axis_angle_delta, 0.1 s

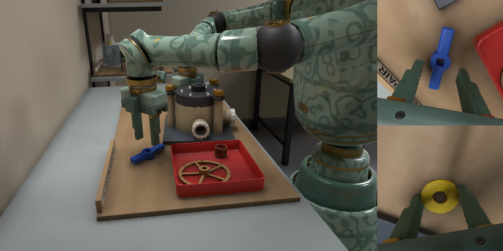R 500 -166 25, -1 0 -100, -83 -56 1, 48. L 644 167 69, -1 -2 -100, -70 72 0, 47. Base. Camera 621 858 372, -11 -92 -37, -99 12 -2

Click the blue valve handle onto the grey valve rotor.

right position: 0.0 -0.1 1.1; gripper: 3.8
